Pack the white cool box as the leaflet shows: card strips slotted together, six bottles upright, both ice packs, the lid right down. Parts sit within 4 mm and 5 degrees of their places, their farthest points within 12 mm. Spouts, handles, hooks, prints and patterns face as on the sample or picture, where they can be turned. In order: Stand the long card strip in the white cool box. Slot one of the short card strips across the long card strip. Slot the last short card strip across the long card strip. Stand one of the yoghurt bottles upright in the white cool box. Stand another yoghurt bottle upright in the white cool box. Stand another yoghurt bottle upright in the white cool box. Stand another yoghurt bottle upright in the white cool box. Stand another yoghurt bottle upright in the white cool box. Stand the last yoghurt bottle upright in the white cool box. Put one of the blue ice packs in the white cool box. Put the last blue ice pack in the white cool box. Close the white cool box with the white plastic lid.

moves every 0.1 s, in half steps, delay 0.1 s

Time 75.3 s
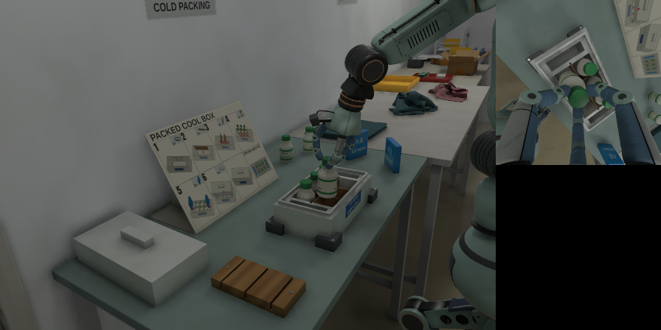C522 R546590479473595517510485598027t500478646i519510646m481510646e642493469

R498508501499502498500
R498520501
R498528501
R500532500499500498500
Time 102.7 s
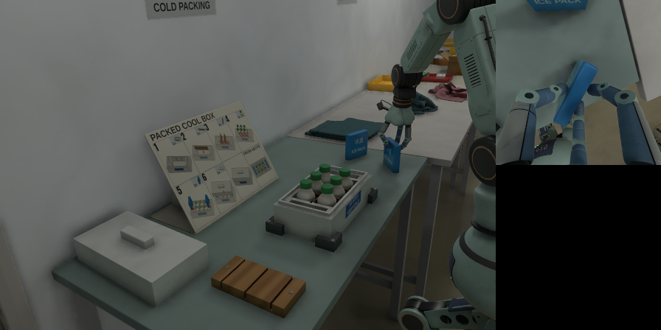C522 R623616572500599517600500499030t500473647i521512646m486509648e627500493

Rm508494498
Rm508494498
Rm509493497
Rt500507497i495497498m510493494
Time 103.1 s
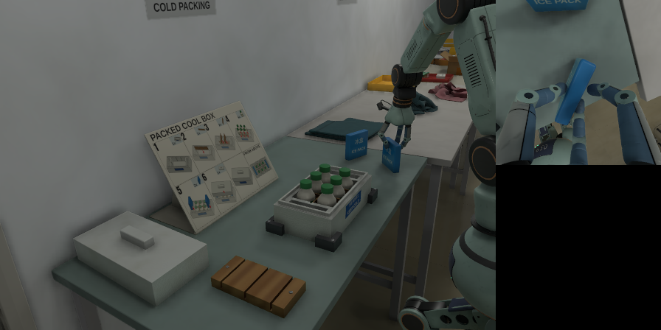C522 R623616572500599517600500499028t500472648i521512646m489509649e627500493

Rt500516494i485491493m519487487
Rt500523490i477487487m527482478
Rt500524489i480488487m526480477
R500492500t500524489i486492491m522479480
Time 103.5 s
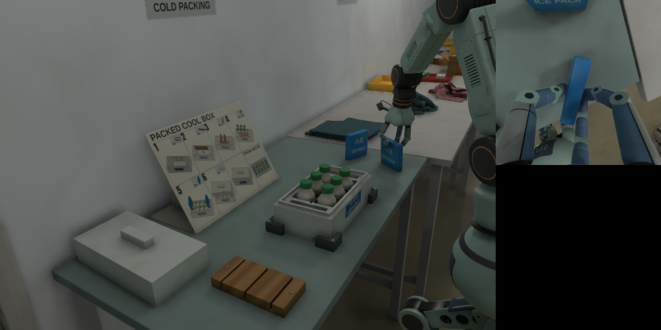C522 R623617572500599517600500499015t500474647i510506641m498509645e627500493

R500482500502498499500m518480483
R489468496501492502500i486491492
R468458487501482502500
R446456478500474500500
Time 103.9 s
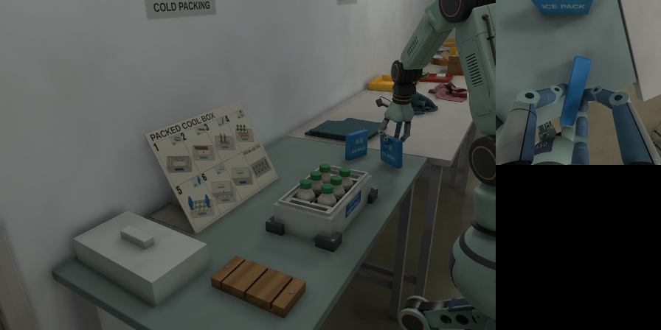C522 R621612571499598517600501503015t500474647i510506642m498509645e627499490

R425456469498468501500
R417462465498468504500i487490491m517479483
R413468463500468503500
R412472458500468503500
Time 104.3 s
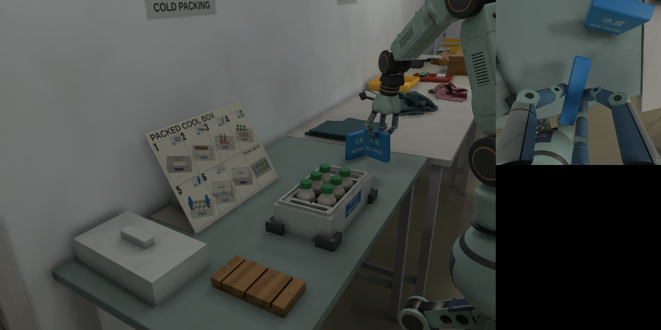C522 R605604564494599516597501526015t500474647i510506642m498509645e626497482

R414472451497466502500
R421472444497466502500m516478484
R426470438498468504500
R433472430498468504500
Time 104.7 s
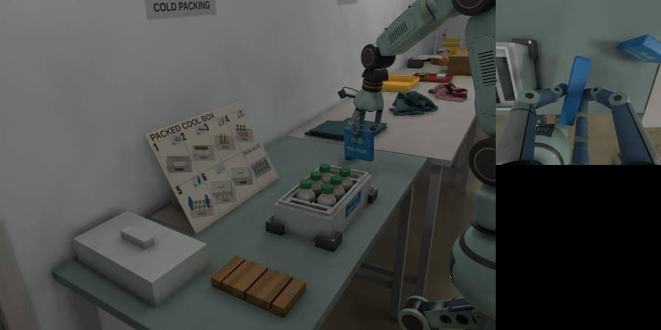C522 R586598553490599513587502549015t500474647i510506642m498509646e627495476

R441472424500468503500
R446474420500468503500
R449476418498466504500i488489490m516477483
R456484423497468502500
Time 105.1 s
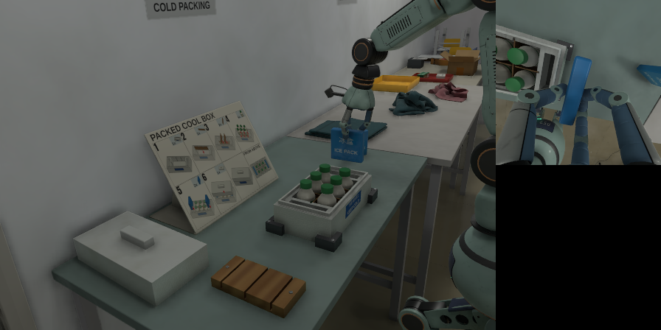C522 R572591533485598510570504571015t500474647i510506642m498509646e633493466

R461492434497470502500
R471504454497476502500
R486514478497486502500t500525488i488489491m515477484
R497514492498494501500
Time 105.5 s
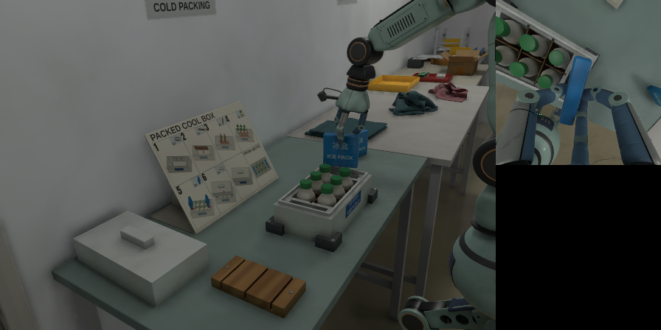C522 R566592523483598506557505582015t500474647i510506642m498508646e635493465

hold
hold
R500498500
Ri489489491m514477484
hold
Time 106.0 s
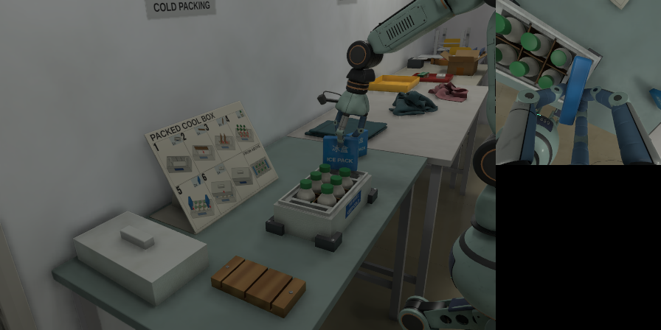C522 R566593523483598505556505583015t500474647i510506642m498508646e634493466

R502498499500504503500
R502498496500512503500m513477485
R504496495498520501500
R506496495498524501500
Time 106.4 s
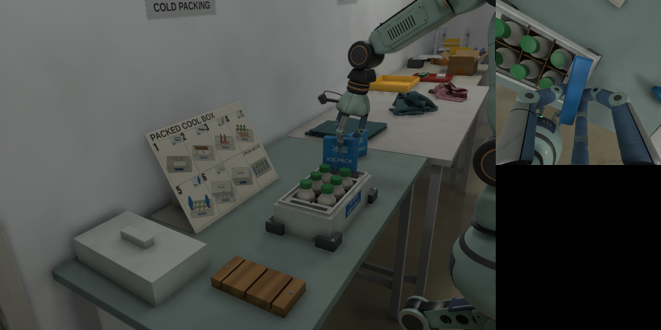C522 R566593522482598506561506579015t500474647i510506642m498508646e635493465

R506498495500526503500
R505498496500522503500
R505498496500514500500m512476486
R503498498500508500500
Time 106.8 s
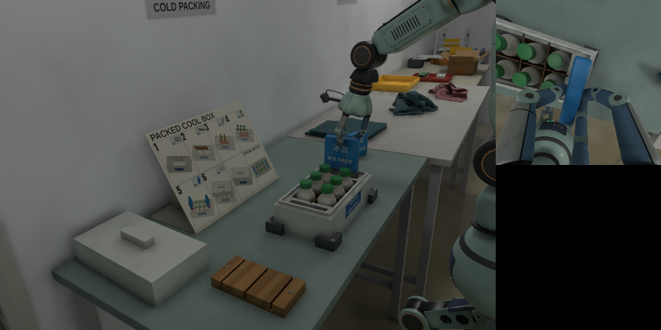C522 R567593521482598509574507567015t500474647i510506642m498508646e637492463

hold
Ri490488492
hold
hold
R498506501498500497500
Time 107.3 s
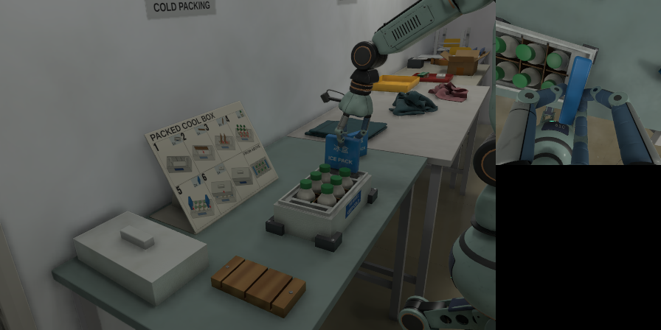C522 R567593521482598509575508566015t500474647i510506642m497508646e637492463

R498516501497500492500
R498524501497500492500t500525487m511476486
R500532500498500494500
R500542500
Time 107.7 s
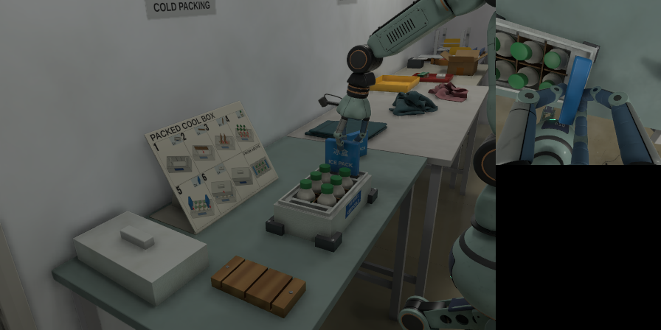C522 R567596521487599507575506566015t500474647i510506642m497508646e634493466

R500550500
R500550500
R502546499i492488492m510476487
R502534499
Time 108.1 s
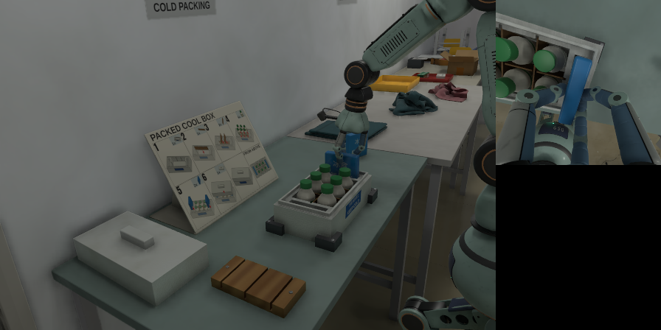C522 R567608521488599507575505566014t500473647i509505642m497508646e627495471

R500522500
R500510500
hold
hold
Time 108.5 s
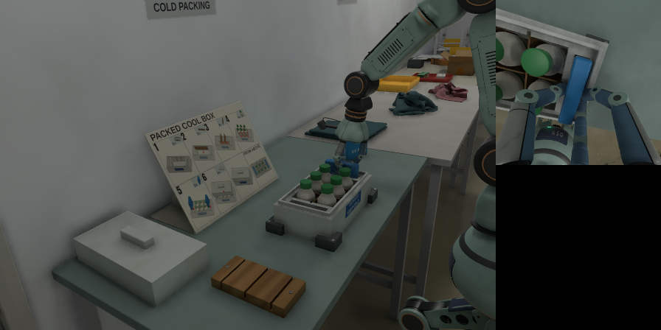C522 R567613521488599507575505566014t500473647i510505642m497507646e626495473

R499502498t500520491i493493495m510484490
Rt500507498i498497499m503494498
R500500500t500499500i501500500m499500500
R500498500t500497500i503501500m497501500
R500490500t500495500i504502500m495501500
R500478500t500492500i512507503m479508500
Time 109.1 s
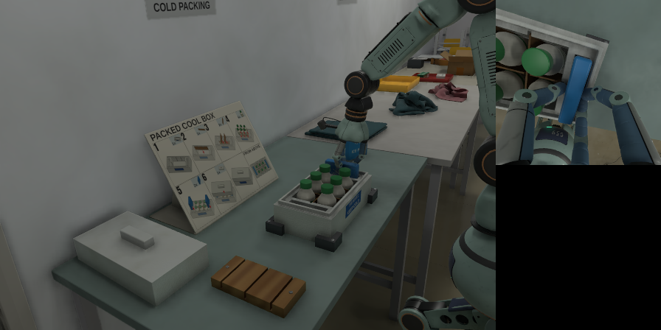C522 R567612521488599507575505566020t500470647i511506642m496510646e626495473

R503466508500492497500t500494500i512507504m475509499
R507460520499484496500t500501499m477507498
R514466542500476493500t500506500i505503502m492501500
R521480559500468493500i503502501m500498501
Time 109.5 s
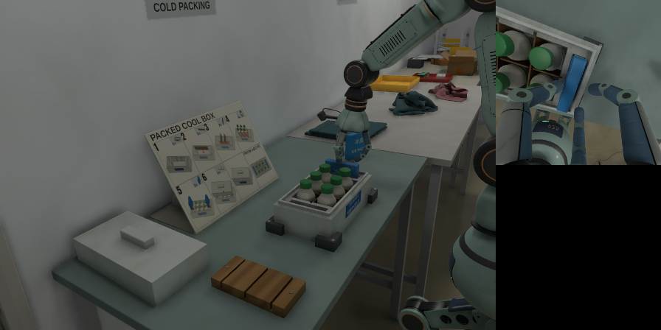C522 R568605524489599506570503571047t500466646i523513646m471517645e628494471

R524490569501464492500m504498501
R525494571501464492500
R526494575500464490500
R527498577500464490500
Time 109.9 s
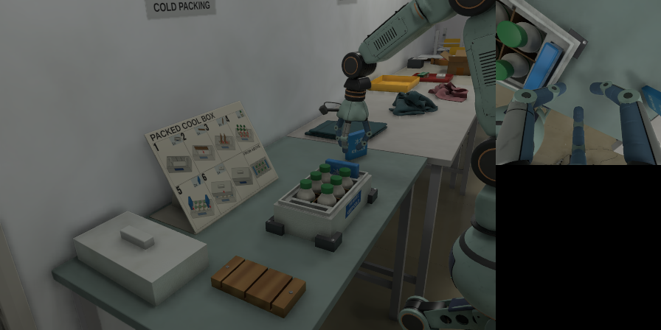C522 R574602541494600503546500589043t500470647i525514646m474515646e623497478

R527500580500464490500
R527500580501464492500
R528500579501464492500
R528500579501464492500
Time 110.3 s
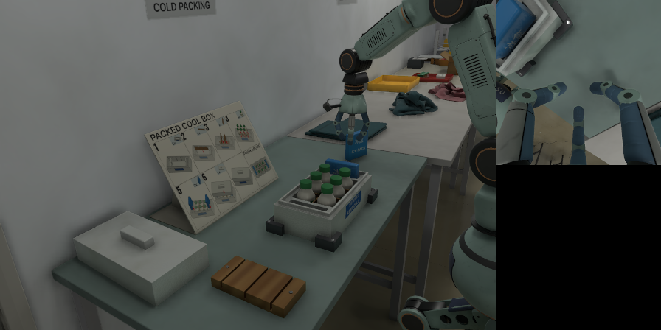C522 R579602557499600502523498597043t500470647i525514646m474515646e619500486

R527500577501466492500
R527502577501466492500
R527502580501464492500
R527502580503464490500
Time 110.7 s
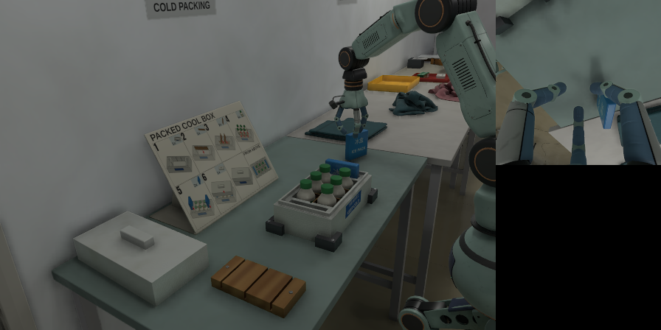C522 R586602576505600503493497600043t500470647i525514646m474515646e616507500

R527502577503464490500
R526504575501464492500
R525506574500464490500
R525508571501466492500
